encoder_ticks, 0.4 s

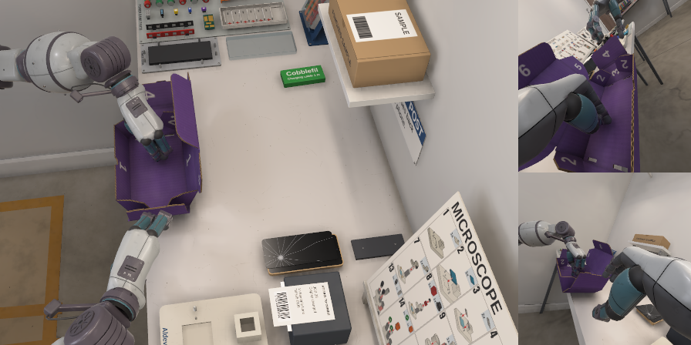R joints 68 48 -24 99 108 -53 -37, 768 -186 111, 14 61 -78, 48 64 59, 72, tips 21 12 154, 30 104 155, 6 104 155. L joints 72 33 -30 103 64 -69 -28, 796 99 21, 24 -12 -96, -44 87 -22, 0, tips 13 -62 146, 28 -49 149, 8 -56 80. Torso joints 327. Base. Camera 893 -789 1132, 9 59 -81, 99 -15 0
2825,2591,1769,3178,3282,1441,1630,72,21,12,154,30,104,155,6,104,155,2872,2421,1705,3216,2775,1266,1733,0,13,-62,146,28,-49,149,8,-56,80,327,0,0,2048

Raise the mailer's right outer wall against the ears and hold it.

2809,2650,1707,3229,3149,1584,2059,105,21,-6,154,30,122,155,6,123,155,2868,2421,1703,3212,2772,1269,1729,0,19,-52,151,29,-61,155,8,-57,76,327,0,0,2048
